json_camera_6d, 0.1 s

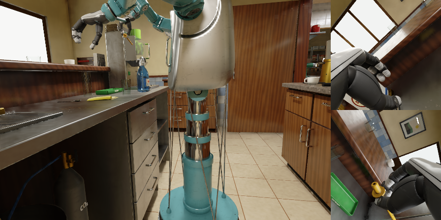R -260 -489 1262, -9 81 58, -95 -24 18, 4, tips 15 36 124, 21 55 126, 4 56 125. L -318 -268 768, -38 90 21, 92 39 -2, 44, tips 15 -17 124, 21 -76 125, 4 -77 125. Base. Camera 1026, -4 -98 -18
{"right": {"position": [-0.260, -0.489, 1.262], "rotation": [-0.282, 0.537, -0.795, -0.955, -0.238, 0.178], "gripper": 0.004, "thumb": [0.015, 0.036, 0.124], "index": [0.021, 0.055, 0.126], "middle": [0.004, 0.056, 0.125]}, "left": {"position": [-0.318, -0.268, 0.768], "rotation": [0.098, -0.183, 0.978, 0.920, 0.391, -0.019], "gripper": 0.044, "thumb": [0.015, -0.017, 0.124], "index": [0.021, -0.076, 0.125], "middle": [0.004, -0.077, 0.125]}, "base": [0.000, 0.000, 0.000]}

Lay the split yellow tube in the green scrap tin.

{"right": {"position": [-0.259, -0.489, 1.263], "rotation": [-0.282, 0.535, -0.796, -0.955, -0.239, 0.177], "gripper": 0.000, "thumb": [0.016, 0.040, 0.123], "index": [0.021, 0.052, 0.124], "middle": [0.004, 0.055, 0.125]}, "left": {"position": [-0.317, -0.269, 0.769], "rotation": [0.097, -0.181, 0.979, 0.920, 0.391, -0.019], "gripper": 0.044, "thumb": [0.015, -0.017, 0.124], "index": [0.021, -0.076, 0.125], "middle": [0.004, -0.077, 0.125]}, "base": [-0.001, 0.041, 0.038]}
